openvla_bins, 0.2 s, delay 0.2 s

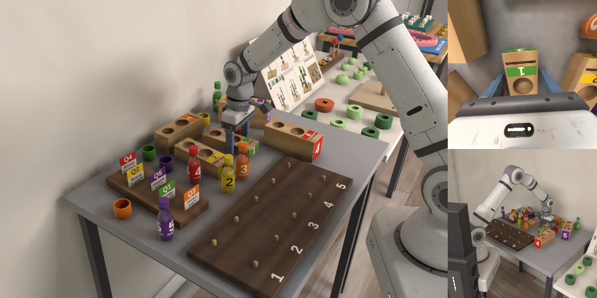R 40 -16 1165, -1 84 54, -51 46 -73, 76. Base. Camera 1417, 1 -84 -54

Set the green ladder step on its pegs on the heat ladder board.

128 128 128 128 128 128 116 128 128 128
